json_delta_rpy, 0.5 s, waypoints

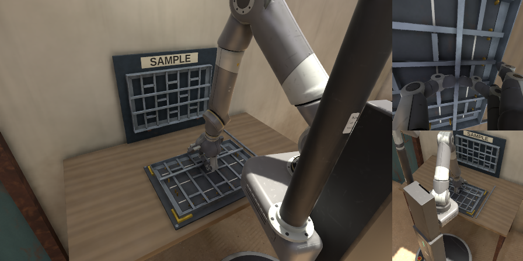R 435 201 36, 22 5 -97, 93 30 23, 3, tips 0 -15 157, 30 95 176, 0 11 160, -30 95 176. Base. Camera -283 420 680, 82 -20 -53, -21 -98 3

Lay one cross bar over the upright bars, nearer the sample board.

{"arm": {"position": {"x": 0.0, "y": -1.4, "z": -8.4}, "rotation": {"roll": 1.1, "pitch": 0.0, "yaw": 0.0}, "grip": 0.00, "thumb": {"thumb_x": 0.0, "thumb_y": 13.4, "thumb_z": -8.6}, "index": {"index_x": 0.0, "index_y": -0.4, "index_z": 0.2}, "middle": {"middle_x": 0.0, "middle_y": -21.9, "middle_z": -15.5}, "ring": {"ring_x": 0.0, "ring_y": -0.4, "ring_z": 0.2}}}
